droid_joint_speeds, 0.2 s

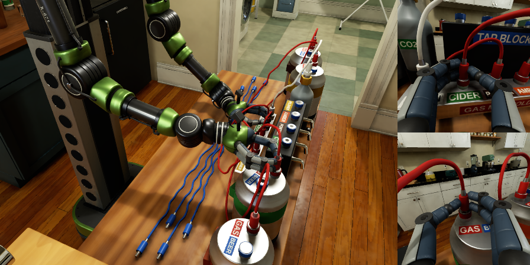R joints 1 5 78 114 -19 -26, 713 -256 239, 92 -40 2, -40 -92 1, 10, tips 0 -13 142, 12 15 146, -12 15 146. L joints -1 7 45 119 -57 -49, 621 111 82, 99 -14 1, -14 -99 -4, 11, tips 0 14 143, 12 -14 146, -12 -13 146. Torso joints 746. Base. Camera 760 -804 747, -31 71 -63, 92 40 0

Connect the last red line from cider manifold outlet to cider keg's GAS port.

[-0.01, 0.01, -0.06, 0.12, -0.01, -0.13, 1.00, 0.000, 0.000, 0.000, 0.000, 0.000, 0.000, 0.000, 0.000, 0.000, 0.00, 0.07, -0.16, 0.05, -0.05, -0.10, 1.00, 0.000, 0.000, 0.000, 0.000, 0.000, 0.000, 0.000, 0.000, 0.000, -0.001, 0.000, 0.000, 0.00]
